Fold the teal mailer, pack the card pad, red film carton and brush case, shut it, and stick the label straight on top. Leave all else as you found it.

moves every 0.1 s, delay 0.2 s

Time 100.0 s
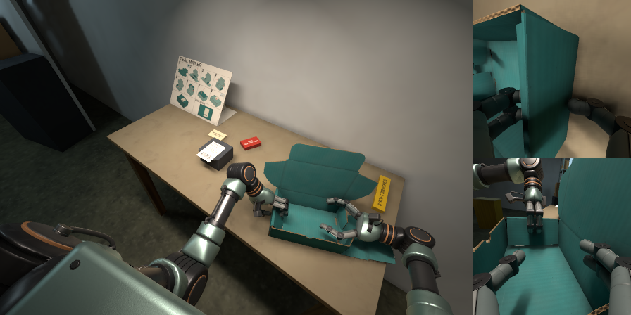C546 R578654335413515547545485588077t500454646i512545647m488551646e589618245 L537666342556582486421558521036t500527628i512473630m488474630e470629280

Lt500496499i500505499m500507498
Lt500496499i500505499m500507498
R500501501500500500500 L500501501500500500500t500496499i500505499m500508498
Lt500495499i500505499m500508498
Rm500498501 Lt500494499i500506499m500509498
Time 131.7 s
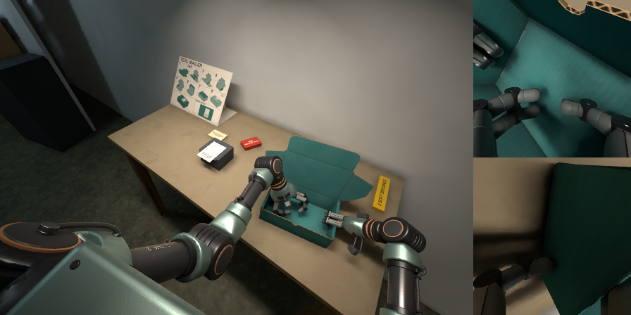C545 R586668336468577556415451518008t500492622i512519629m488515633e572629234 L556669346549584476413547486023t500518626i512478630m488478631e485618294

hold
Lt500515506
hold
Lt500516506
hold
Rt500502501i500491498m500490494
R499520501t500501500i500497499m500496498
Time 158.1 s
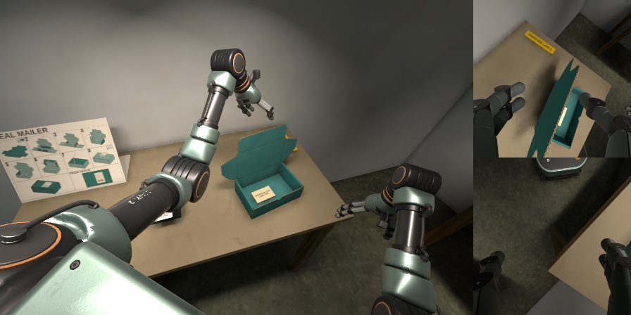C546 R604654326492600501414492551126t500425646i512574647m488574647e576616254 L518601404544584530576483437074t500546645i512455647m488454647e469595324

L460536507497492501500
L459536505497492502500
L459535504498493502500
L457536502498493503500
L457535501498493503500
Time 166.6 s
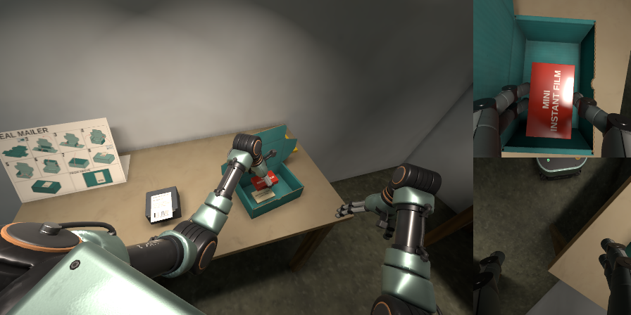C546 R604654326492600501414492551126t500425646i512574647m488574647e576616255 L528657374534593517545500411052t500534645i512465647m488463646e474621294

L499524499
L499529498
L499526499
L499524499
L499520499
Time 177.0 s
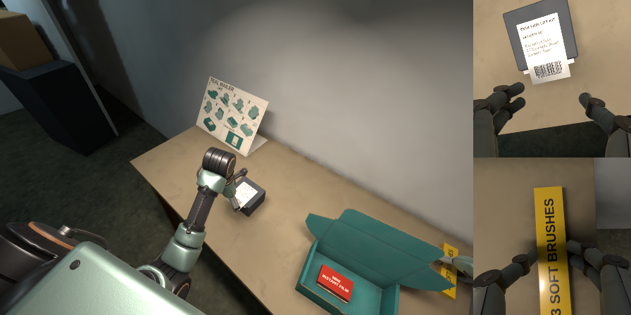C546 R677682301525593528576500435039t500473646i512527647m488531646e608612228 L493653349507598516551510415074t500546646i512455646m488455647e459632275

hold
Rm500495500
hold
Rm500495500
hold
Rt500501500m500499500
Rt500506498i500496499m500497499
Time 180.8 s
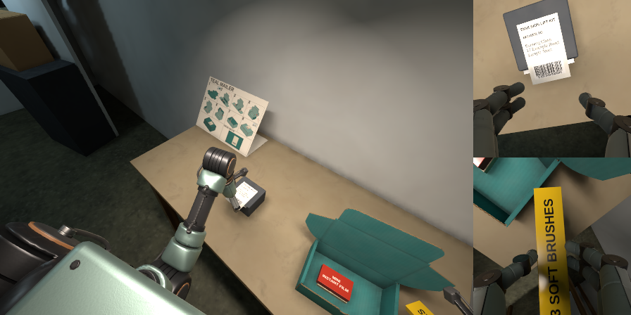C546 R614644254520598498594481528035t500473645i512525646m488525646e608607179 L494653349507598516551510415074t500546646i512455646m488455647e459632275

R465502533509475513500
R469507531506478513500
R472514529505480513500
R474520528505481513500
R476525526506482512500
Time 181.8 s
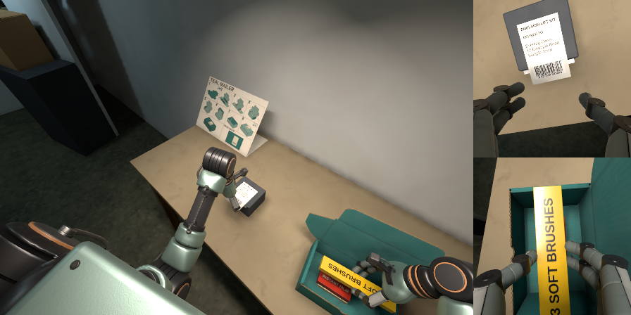C546 R584656285468593520554500584035t500473645i512525646m488525647e578631203 L494653349507598516551510415074t500546646i512455646m488455647e459632275

hold
R500499499
R501499499
R501500499
hold
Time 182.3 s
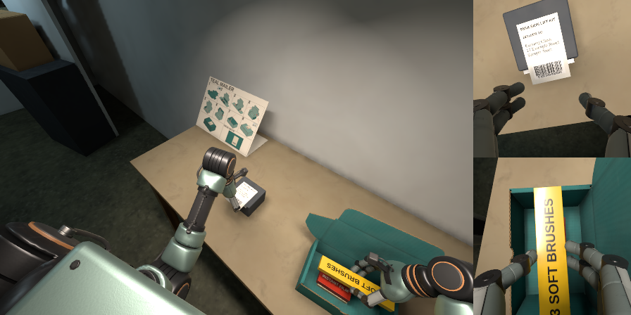C546 R583657285468593520553500585035t500473645i512525646m488525646e578631203 L494653349507598516551510415074t500546646i512455646m488455647e459632275

hold
hold
R499511499
R500523499
R500526498
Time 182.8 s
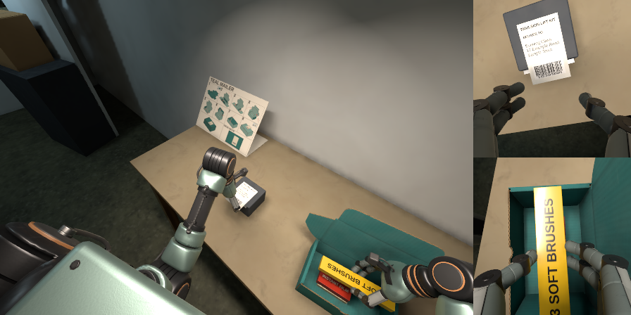C546 R584657285469593520554500584035t500473645i512525646m488525646e578631203 L494653349507598516551510415074t500546646i512455646m488455647e459632275

R500522499
R499518499
R499515499
R499511499
R499508499
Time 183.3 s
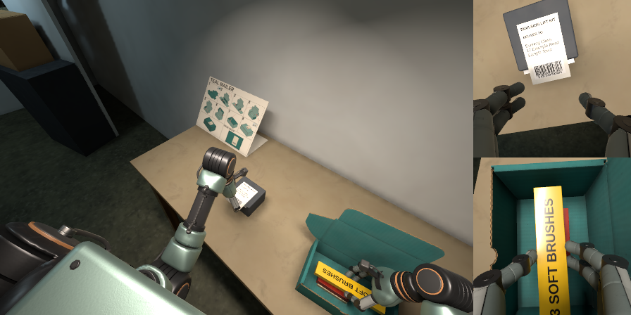C546 R584670285468593520554500584035t500473645i512525646m488525646e574631201 L494653349507598516551510415074t500546646i512455646m488455647e459632275

hold
R500501499
Rt500509498i500493499m500493499
Rt500510497i500492498m500492498
Rt500508498i500494499m500494499 Lt500496500i500504500m500504500
Rt500503500i500498500m500498500 Lt500488500i500512500m500512500
Rt500499500i500501500m500501500 Lt500488500i500512500
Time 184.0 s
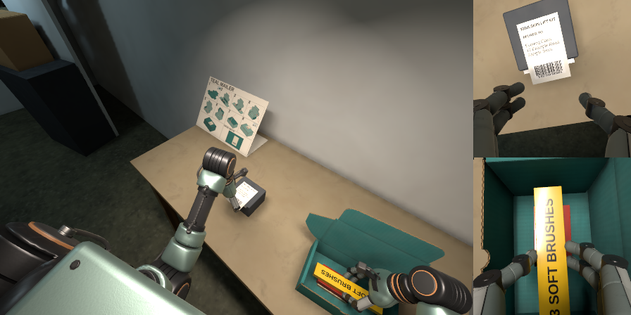C546 R584672285469593520554500584035t500473645i512525646m488525646e573632201 L494653349507598516551510415074t500546646i512455646m488455647e459632275

Rt500498500i500502500m500502500 Lt500488500i500512500m500512500
Rt500497500i500504500m500504500 Lt500488500i500512500m500512500
Rt500496500i500505500m500505501 Lt500488500i500512500m500512500
Rt500492500i500508500m500511501 Lt500488500i500512500m500512500
Ri500507500m500513501 Lt500497500i500501500m500502500
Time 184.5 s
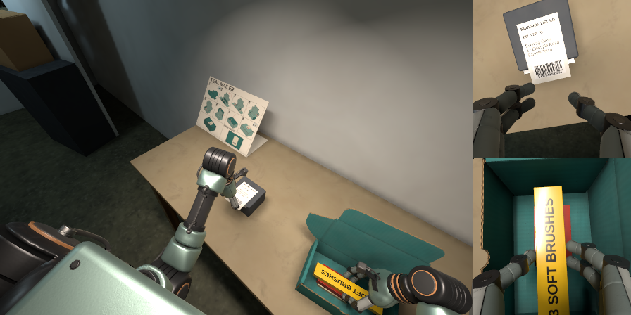C546 R584673285469593520553500584040t500470646i512528646m488526645e573632201 L494653349507598516551510415041t500529646i512471647m488471647e459632275

Rt500496500m500514501 Lt500494498i500504499m500505499
Ri500503500m500512501 Lt500499500i500501500m500501500
Rm500509501 Lt500494499i500505499m500505499
Rm500499500 Lt500492498i500507499m500507498
R499498499m500495500 Lt500501500i500500501m500501500
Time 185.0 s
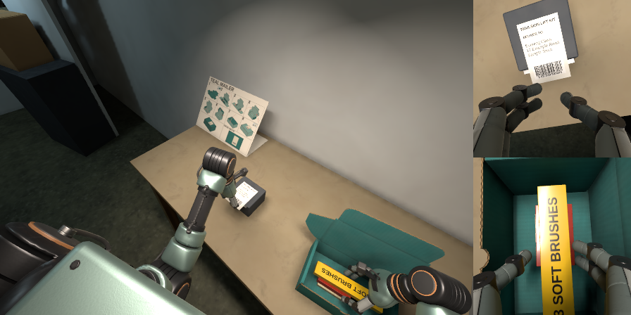C546 R584673285469593520554500584057t500463646i512535646m488540646e573632201 L494653349507598516551510415024t500520645i512479646m488479647e459632275

Lt500497500i500502500m500503500
Lt500504502i500500501m500499501
Rm500498500
R500498500
R500493499
R499487499
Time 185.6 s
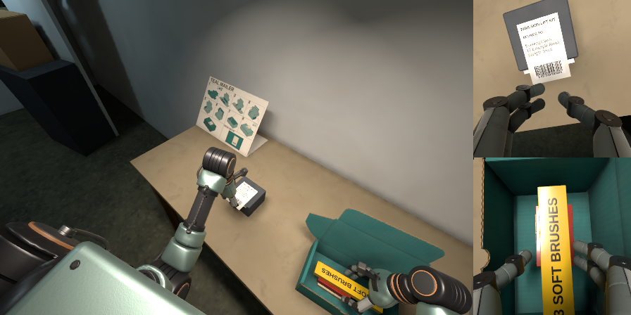C546 R584673285468593520554500584056t500463646i512536646m488537647e573632201 L494653349507598516551510415018t500518645i512482647m488483646e459632275

R499480499
R499474500
R500469500
R500470499
R499481499
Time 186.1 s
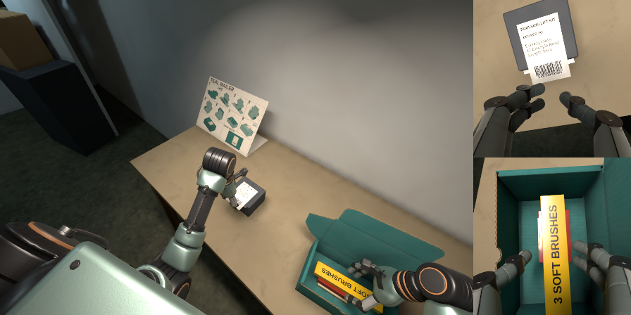C546 R584665285469593520554500584056t500463646i512536646m488536647e576631201 L494653349507598516551510415019t500519646i512482647m488483646e459632275

hold
hold
R499499499
B499500500
B492497498
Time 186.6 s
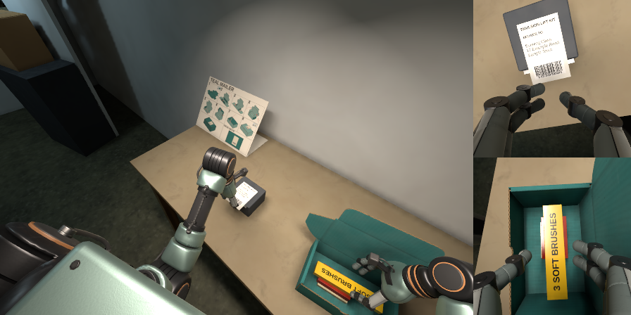C546 R584657285469593520554500584056t500463646i512536646m488536647e579631203 L494653349507598516551510415019t500519646i512482647m488483646e459632275

B479491495
B465484492
B454479489
B448477487
B447477487
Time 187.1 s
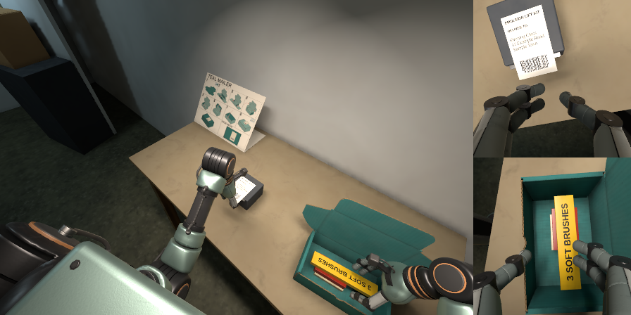C546 R584657283469593519553500585056t500463646i512536646m488536647e579630202 L493654347508599515551509415019t500519646i512482647m488483646e459631274

B452479488
B462483491
B474489493
B489495497
B498491495
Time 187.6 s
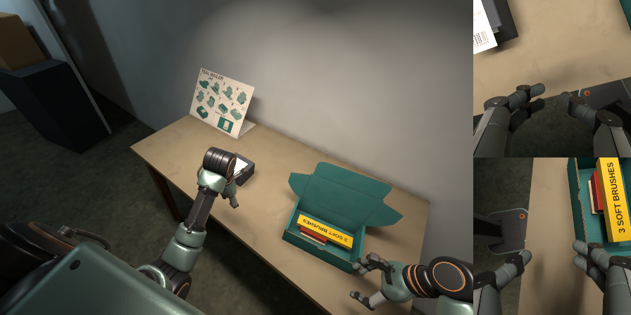C545 R584657286468593521554500584056t500463646i512536646m488536647e579631207 L494653350507598516551510415019t500519646i512482647m488483646e459632279

B501477488
B500464481
B499459480
B499466483
B499480490
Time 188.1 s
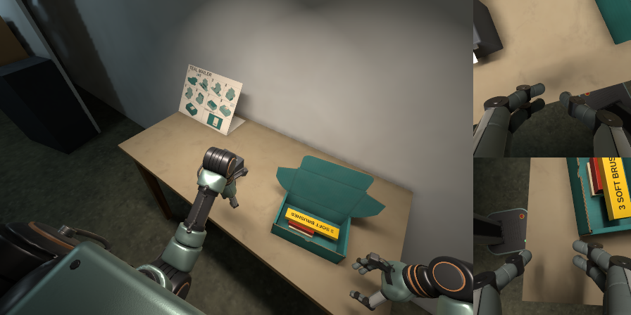C546 R585657284469593520554500584056t500463646i512536646m488536647e579630202 L495654348508599515551509415019t500519646i512482647m488483646e459631274

hold
hold
hold
hold
hold
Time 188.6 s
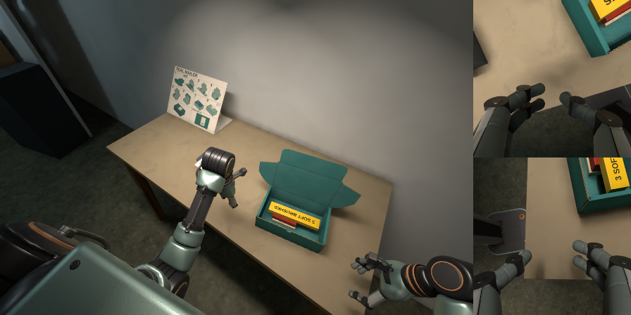C546 R584656286469593520554500584056t500463646i512536646m488536647e579631203 L493654349508598516551510415019t500519646i512482647m488483646e459632275

hold
hold
hold
hold
hold
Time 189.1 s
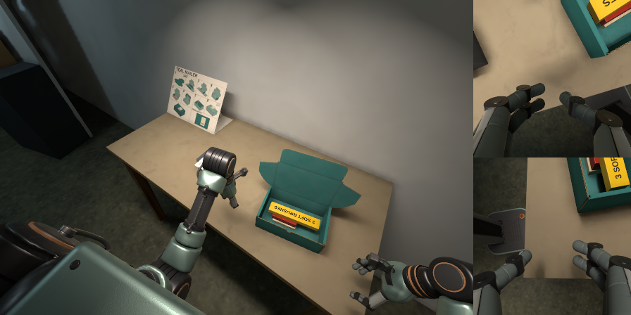C546 R584657285468593520554500584056t500463646i512536646m488536647e578631203 L493653349507598516551510415019t500519646i512482647m488483646e458632276

R501485514508498503500t500507500i500494500m500493500 L505503501501516497500
R503471529515495507500t500512500i500488500m500488500 L510506502502531493500
R503465535518495509500t500512500i500488500m500488500 L511506503503537491500
R502465536517496510500t500512500i500488500m500488500 L511504504503537491500
R504463536517498511500t500504499i500498500m500497500 L511501503505538491500
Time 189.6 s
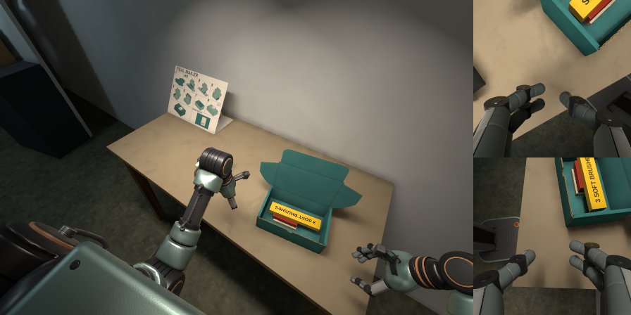C546 R584649294462587531550492586041t500471646i512529647m488529647e583629205 L496655350518597514526509404019t500519646i512482647m488483646e455632277

R506465534517500511500t500511497i500493498m500492498 L511498503506537490500
R509466534517503511500t500502500i500499500m500499500 L511497502507537488500
R512467536516505512500t500508498i500493499m500493499 L511496502507537487500
R513471537514507511500t500498501i500499501m500499501 L510497502508535487500
R515475540514509511500t500503499i500498499m500497499 L509498503510535485500
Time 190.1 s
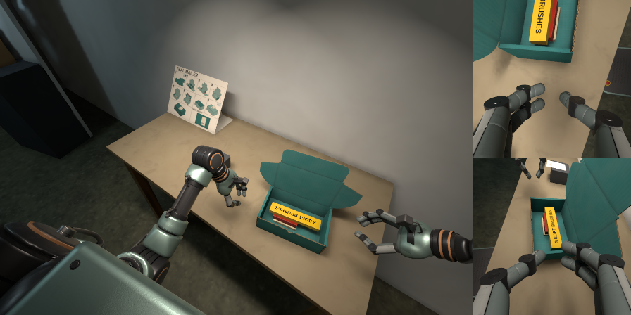C546 R587630313446565554553476581021t500482644i512520646m488520646e594624212 L503655351541591503461520410019t500519646i512482647m488483646e445630283

R514480543512510511500t500497502i500501501m500501501 L508499503511534483500
R511485544510511511500 L507501503512532482500
R503493547507510511500t500497501 L506503503514532481500
R495501545504508510500 L506505504515531480500
R493502528 L506507503516529480500
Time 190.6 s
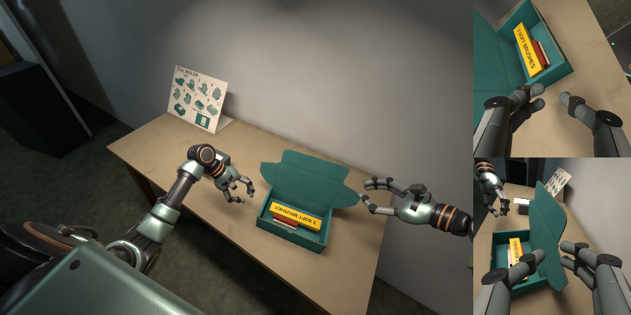C546 R595619337446540575571473565020t500481646i512519647m488519647e595622223 L509655353563577486427551454019t500519646i512482647m488483646e439627290

R496500510500502502500 L506509501518530481500
L508507496520530484500
L509504493520529487500
L506502494513518492500
L502500498504507497500
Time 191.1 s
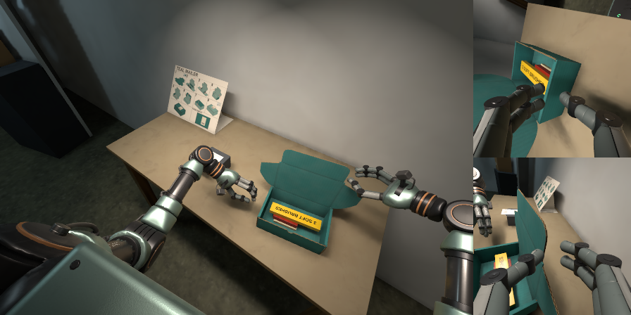C546 R593620347448535578576478561022t500480645i512519647m488519647e589622233 L513659353573561469440579513019t500519646i512482647m488483646e441624295

hold
hold
R492499502501500499500 L506504495
R485499506502499498500 L513510492
R481499508503498496500 L513515493
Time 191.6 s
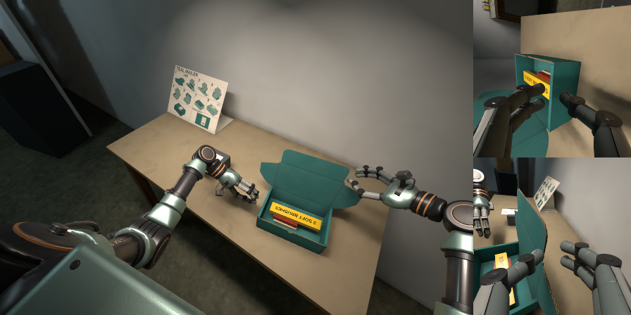C546 R593620347448535578576478561022t500480645i512519647m488519647e589623233 L514659352572560465446580525019t500519646i512482647m488483646e444624297

R481499508504497493500 L509516495
R486499506510494484500 L504514497
R491498504515490477500 L502511498
R496498501512492483500 L500509499
R499498499506496492500 L500508499
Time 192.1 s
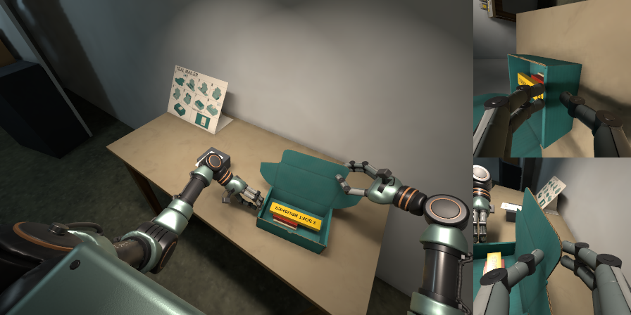C546 R584620351448535578566458562022t500480645i512519647m488519647e582624236 L519667350572560465446580525019t500519646i512482647m488483646e449625295

R501499497509494487500 L499510499501500501500
R501499496515490477500 L499512499
R499500493518488472500 L500512498
R497501488519487470500 Li500508498m500507499
R494502482519487471500 Li500510498m500510499
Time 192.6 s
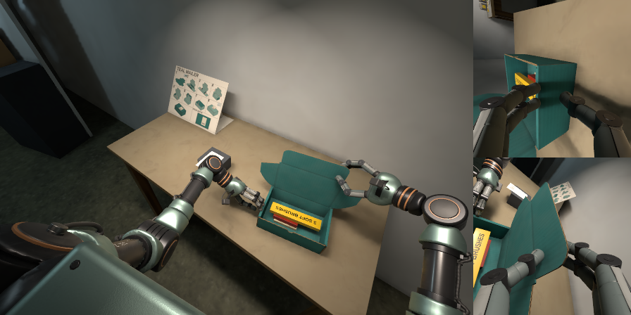C546 R584619351448534578537427557022t500480645i512519647m488519647e582624237 L519670351573559466447581526026t500519646i512475648m488476647e450625297

R491503478519487472500 Li500512498m500512499
R491505479519488472500i500497499 Li500514497m500513498
R492508483519487471500t500501500i500496499 Li500515497m500514498
R493511488519487470500t500502500i500495499 Li500515497m500515498
R494514491520486469500i500493499 Li500516496m500515497
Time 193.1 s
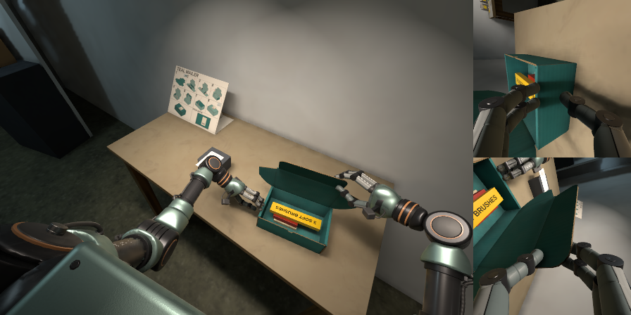C546 R580621341448534579482406529025t500479646i512523647m488519647e580628229 L519670351574558466448581526026t500519646i512476648m488476648e450624298

R496517495520486469500i500491498 Li500517496m500516497
R498520499520487469500t500502500i500490498 Lm500516496
R499520501519487470500i500489497 Li500517495m500516496
R500519502519487469500i500488497 Li500518495m500516496
R502518505519487469500i500487497 Lm500517496
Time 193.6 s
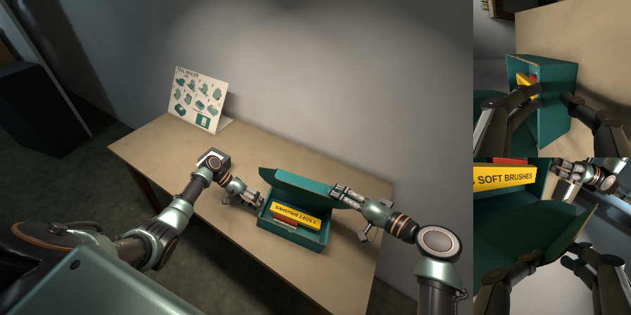C546 R577628338448533579433427486024t500481646i512524648m488519647e577630223 L520669352574558466448582526023t500519646i512478648m488479648e450624298

R503516506518488471500t500501499i500486496 Li500519494m500517495
R503510505512492481500i500487496 Li500519494m500518495
Ri500488496 Li500519494
Ri500489496 Li500520493m500518494
R501499501498501502500
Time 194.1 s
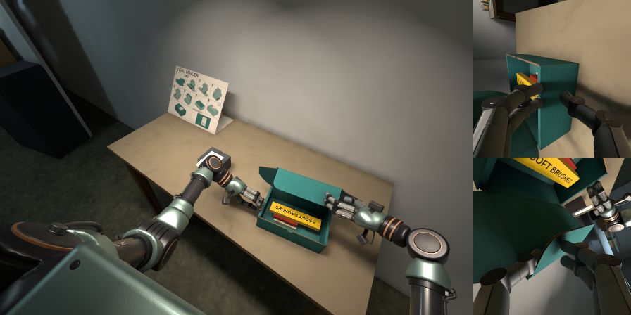C546 R577635339448534578415470456022t500479646i512519647m488519647e575631223 L520669351574558465449582526023t500519646i512479647m488479647e450624298

R502493502491506514500 Li500521493m500519494
R502486502482512526500t500504499
R502484503478515533500i500493498 Li500521493m500519494
R503485504477516534500 L499511499
R504487505477515534500t500505498i500496499 L500505499m500519494
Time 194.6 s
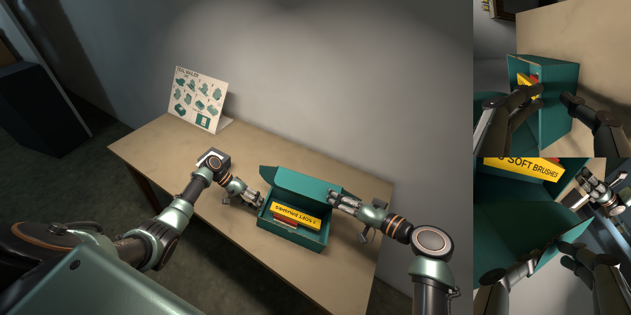C546 R577631339448534578423442473021t500478646i512515645m488519647e576630224 L520669351574558465449582526021t500519646i512480647m488481647e450624298

R505488506477515535500i500498500 L500498499i500521493
R506490507477515535500t500503499i500499500 L499493499i500519493
R507492505478515533500i500501501 L496489500m500513495
R511494500481513529500t500499501i500503501 L488480504i500500499m500499500
R517495494485510523500t500497501i500505501 L480474509502501500500i500486505m500487504
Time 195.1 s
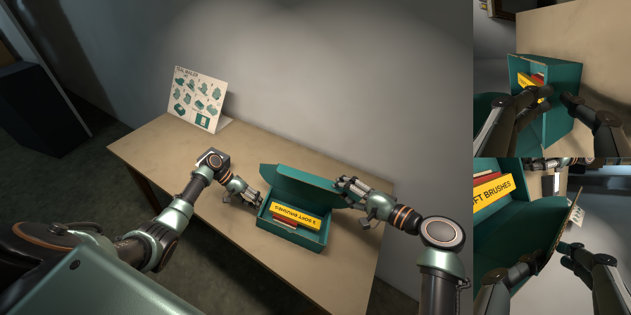C546 R579625341448534578472407523015t500483644i512512645m488519647e578629226 L519666350572560465446580526005t500519646i512497642m488496642e449625296

R524496488494504509500i500505501 L486480514512508500500i500483506m500485505
R529498485503498495500i500504501 L498489520524515500500
R528499484507490481500 L505493524530520501500i500493502m500494502
R524499484508484471500 L506492526531522502500
R520501487507481467500 L504490526530523503500
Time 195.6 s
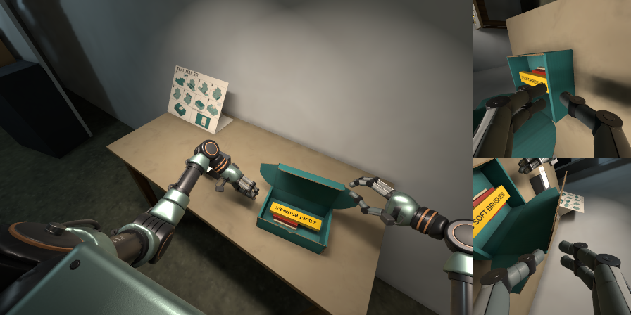C546 R592623337448536577491407537020t500481645i512518646m488519647e589626223 L515658358567568470451571551018t500519646i512484646m488484646e447622300

R519505489505480466500 L501488527530524504500m500499500
R520507491505479466500 L501486527530525505500
R520509493504479467500 L501484527528526506500
R521512495503477468500 L501481527527527508500
R520514498501476469500 L499481525524525508500
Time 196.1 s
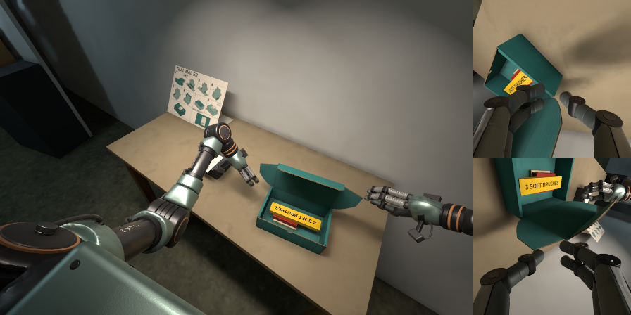C546 R603626331450559564431429511021t500481645i512518647m488519647e598620225 L516653373552584486482527594020t500519646i512482647m488482647e456617307

R518515500501474470500 L499486516516516505500
R514516503500472471500
R509518506500470473500
R502520510500470475500 L499500499500500500500
R493524515500468478500 L499499499
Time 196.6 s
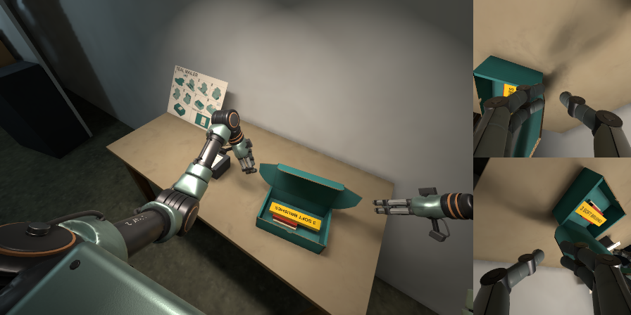C546 R613635331463581545408475470021t500481645i512518647m488519647e598615237 L515647382541591497509499600020t500519646i512482647m488482647e461612312

R486526518500469482500
R488518512500479488500
R495505503
hold
hold
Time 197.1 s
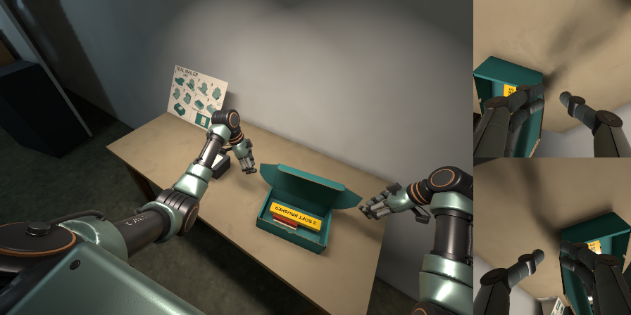C546 R610647337472591530429501430021t500481645i512518647m488519647e590612251 L515647382541591497509499600020t500519646i512482647m488482647e462612311

hold
hold
R487500505501500500500t500504500i500495500m500494500 L512500493t500494500i500505500m500505500
R474499510 L526500486501500499500
R467499512502500499500t500504500i500495500m500494500 L532499482502501499500t500494500i500505500m500505500
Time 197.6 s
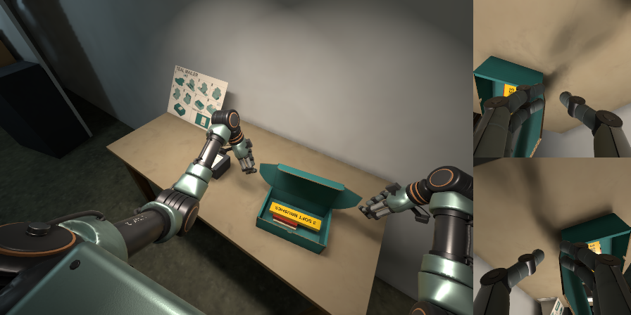C546 R609647337472591530428501430021t500481645i512518647m488519647e589612251 L515647382541591497509499600020t500519646i512482647m488482647e462612312

R469499511t500504500i500495500m500494499 L530499483t500494500i500505500m500506500
R481499506t500504500i500495500m500494499 L518498490t500494500i500505500m500506500
Rt500504500i500495500m500494500 Lt500494500i500505500m500506500
R499499500t500504500i500495500m500495500 Lt500499499i500506499m500501499
Rt500499500i500495500m500501500 Li500506500m500500499
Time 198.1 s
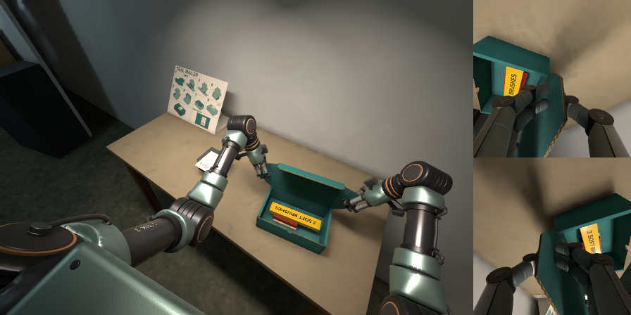C546 R596647343473591532428503430007t500487645i512511647m488510647e579615255 L529647375542591498510497599004t500511646i512490647m488489647e471614306

Rt500503499i500498499m500497499 Lt500492496i500504498m500507497
Rt500509496i500495497m500492496 Lt500485494i500506497m500512496
Rt500515493i500491495m500487495 Lt500481491i500509494m500515494
R499499498500502501500t500515493i500491496m500486494 L499499498500498500500t500483492
R496499494499510503500m500486494 L498499492497490499500i500510495
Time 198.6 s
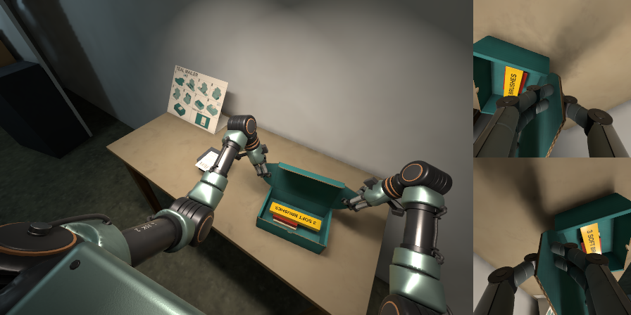C546 R596647343473591532428503430001t500489645i512505645m488509647e579615254 L529647375542591498510497599000t500508645i512494646m488490647e471614306

R492499489498519506500 L497499486494481498500m500515494
R489500486497523509500 L497500483491477497500
R488500488497524511500 L498500483490476495500
R487500491498523512500 L501500485489477494500
R486501494499523513500 L503501486488477493500
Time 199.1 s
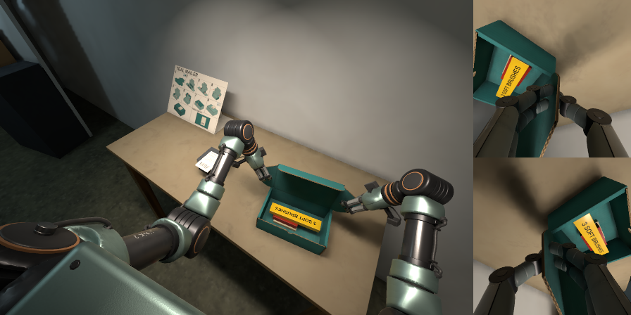C546 R593647339474589536413493452000t500490645i512503644m488508646e577619250 L528647371545589501483507598000t500507645i512495645m488490647e469618302

R486502496501522514500 L505501487489478491500
R485502496503522515500 L506501487491478489500
R486502497505522514500i500491496m500489495 L507502487492478487500
R486503498507522514500 L507502488493478486500
R486503499509521513500 L507502488495479485500t500486493i500513494m500513494
